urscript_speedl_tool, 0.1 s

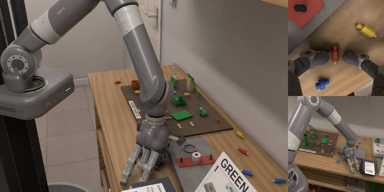R 30 668 785, -2 100 -2, -55 -3 -83, 23, tips 0 -25 157, 30 125 157, 0 22 160, -30 125 157. Camera 675, 0 46 89, 100 0 0

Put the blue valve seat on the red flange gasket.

speedl(in_tool([0.000, 0.000, 0.000, 0.00, 0.00, 0.00]), a=5)
rq_move(231)
set_thumb([0.000, 0.010, 0.000])
set_index([0.000, 0.000, 0.000])
set_middle([0.000, 0.000, 0.000])
set_ring([0.000, 0.000, 0.000])
